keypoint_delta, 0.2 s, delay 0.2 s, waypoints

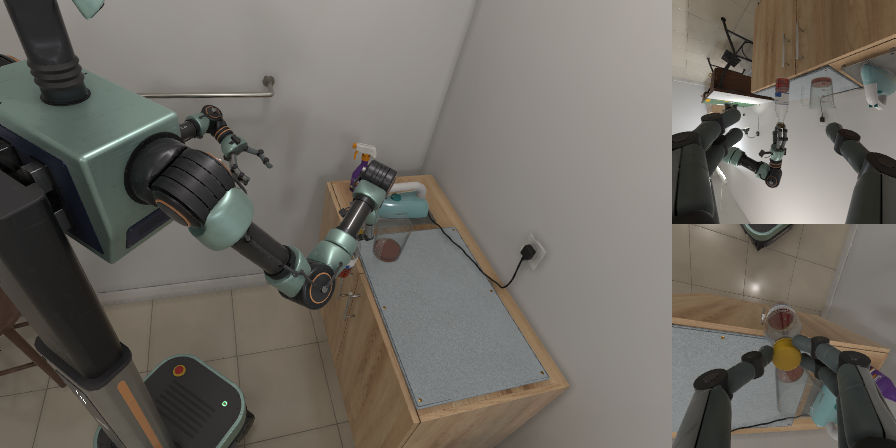R 159 816 809, -7 98 16, -49 -18 85, 20, tips 0 -18 144, 12 16 146, -12 21 146. L -164 830 1061, 73 44 -53, 60 -2 80, 90, tips 0 54 145, 12 -53 147, -12 -53 147. Camera 1055, 8 70 71, 99 -12 0

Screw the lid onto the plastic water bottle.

R594489479503497481526509461t500528486i500482493m500473488 L500500500503500504497500497t500500500i500500500m500500500
